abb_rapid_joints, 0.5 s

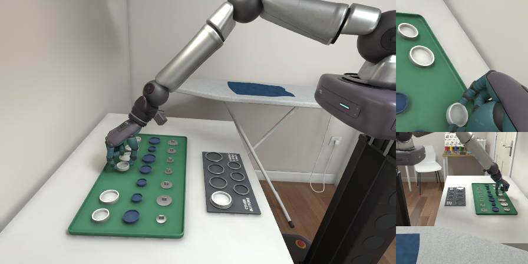R joints 22 81 28 65 10 12 -66, 700 13 29, 0 0 -100, 84 55 0, 19, tips 15 22 124, 15 69 125, 6 44 67, -10 40 60, -21 40 54. Torso joints 781. Camera 492 576 433, -2 -90 -44, -100 -2 8
MoveAbsJ [22.2,81.1,28.3,65.3,10.3,12.5,-65.8], vmax, fine, tool0;
g_MoveTo 19.2;
Set_thumb [14.9,22.3,124.4];
Set_index [15.0,69.3,125.3];
Set_middle [6.2,43.7,67.0];
Set_ring [-9.9,40.2,59.6];
Set_little [-21.3,39.7,54.0];
Set_torso [781.2];

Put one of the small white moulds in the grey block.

MoveAbsJ [31.9,71.7,34.1,90.3,8.6,1.8,-68.0], vmax, fine, tool0;
g_MoveTo 4.4;
Set_thumb [15.9,31.3,122.3];
Set_index [15.8,61.3,123.0];
Set_middle [6.2,44.7,62.6];
Set_ring [-9.9,41.2,56.6];
Set_little [-21.3,40.7,52.0];
